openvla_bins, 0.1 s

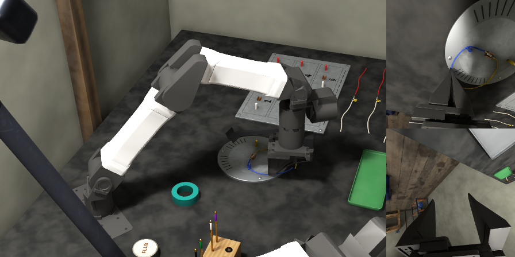R 305 299 1067, 61 31 73, -43 -64 63, 75. L 182 100 1509, 6 80 59, 17 -59 79, 0. Camera 1017, -5 -80 -60

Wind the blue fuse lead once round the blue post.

128 128 128 128 128 128 255 130 123 134 126 107 107 1
